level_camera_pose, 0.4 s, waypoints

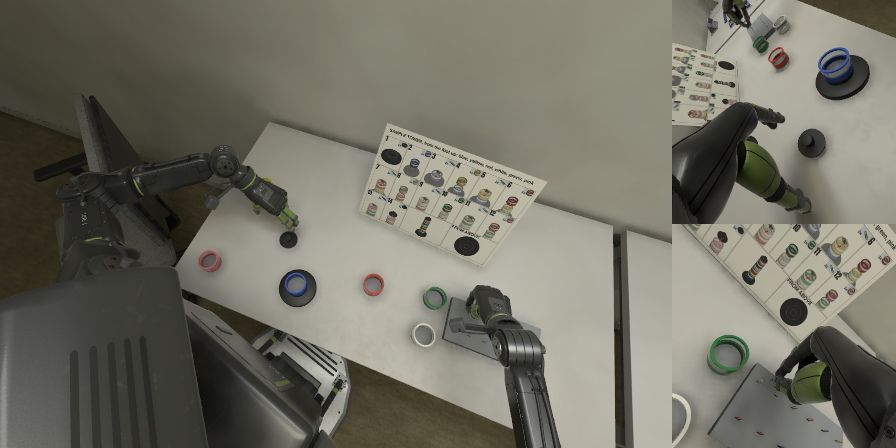R 342 788 144, 0 100 2, 25 -2 97, 0, tips 15 42 124, 17 54 125, 6 44 69, -10 40 61, -21 39 56. L -179 779 393, 0 100 0, -91 0 40, 96, tips 15 12 123, 24 -106 124, 6 -106 125, -10 -41 65, -22 -40 59. Base. Camera 877, 0 90 44, 100 0 0
R585697286500600502525498597000t500500500i500500500m500500500r500500500l500500500 L455695348500600500409500540096t500500500i500500500m500500500r500500500l500500500 B500500500

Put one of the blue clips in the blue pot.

R562694290500600505504495600000t502508497i502489496m500500496r500501496l500500497 L446695372501600500405501531096m500499500l501501501
